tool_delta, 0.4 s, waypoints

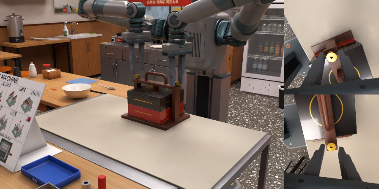R -26 286 1385, 1 100 -1, -83 1 -55, 36. L 143 320 1249, 0 100 0, -81 0 -58, 36. Base. Camera 517, 0 29 96, 100 1 0

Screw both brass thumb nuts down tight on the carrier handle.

R499500534499498495500 L500499500 B500500500
